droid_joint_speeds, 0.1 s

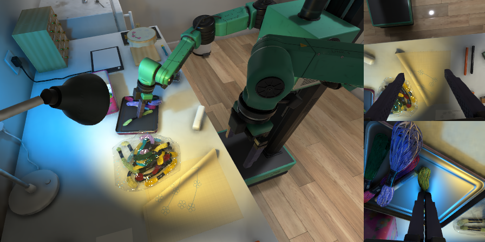R joints 82 13 -94 55 74 -65 41, 664 -89 17, 35 3 -94, -10 99 0, 2. L joints -26 127 40 101 124 -91 33, 449 301 233, 0 0 -100, 0 100 0, 80. Torso joints 623. Camera 660 493 659, -19 -59 -78, -94 33 -2

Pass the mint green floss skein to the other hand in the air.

[0.00, 0.00, 0.00, 0.00, 0.00, 0.00, 0.00, 1.00, 0.00, 0.00, 0.00, 0.00, 0.00, 0.00, 0.00, 0.00, 0.000]
